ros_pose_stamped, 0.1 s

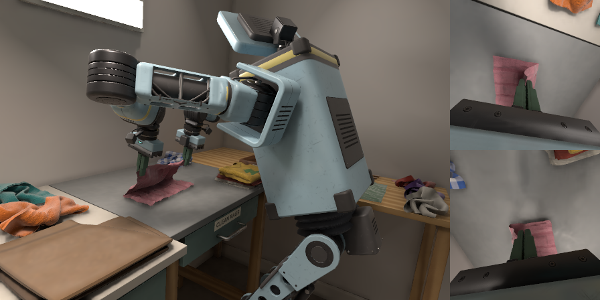R 442 61 910, 19 0 -98, -98 -5 -19, 2. L 421 301 918, 20 1 -98, 98 6 20, 2. Base. Camera -325 909 1192, 55 -81 -19, -82 -57 7
right_pose: {position: {x: 0.4423, y: 0.0610, z: 0.9101}, orientation: {x: -0.720, y: 0.687, z: -0.069, w: 0.068}}
right_gripper: {position: 0.0017}
left_pose: {position: {x: 0.4213, y: 0.3008, z: 0.9184}, orientation: {x: 0.682, y: 0.724, z: 0.073, w: 0.071}}
left_gripper: {position: 0.0018}
base: {forward: 0.0000, left: 0.0000, turn_left: 0.000}

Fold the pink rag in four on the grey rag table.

right_pose: {position: {x: 0.4245, y: 0.0608, z: 0.8989}, orientation: {x: -0.720, y: 0.681, z: -0.093, w: 0.091}}
right_gripper: {position: 0.0028}
left_pose: {position: {x: 0.4022, y: 0.3006, z: 0.9062}, orientation: {x: 0.676, y: 0.725, z: 0.092, w: 0.096}}
left_gripper: {position: 0.0029}
base: {forward: 0.0000, left: 0.0001, turn_left: 0.000}
